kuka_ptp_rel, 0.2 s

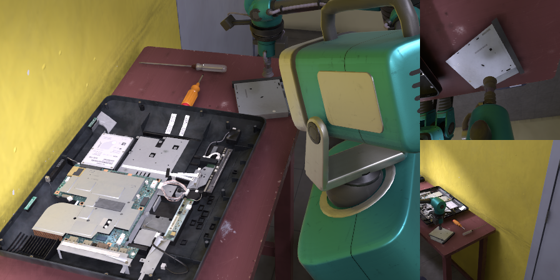R joints 58 103 -38 97 101 -76 -1, 345 -582 62, 0 0 -100, 0 -100 0, 40. Torso joints 299. Camera 57 624 871, 27 -74 -62, -96 -28 -7

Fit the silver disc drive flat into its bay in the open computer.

PTP_REL {A1 -0.61, A2 -0.65, A3 -1.02, A4 -0.14, A5 -0.62, A6 1.58, A7 0.08}
